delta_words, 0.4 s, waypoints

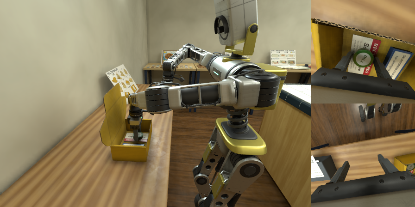R 74 369 919, 0 100 0, -8 0 -100, 85. L -104 490 697, 0 100 0, -8 0 -100, 65. Base. Camera 517, 0 40 92, 100 1 0

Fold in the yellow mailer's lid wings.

R left 17 up 4 near 3 cw 6 close 40 L up 22 B500500500
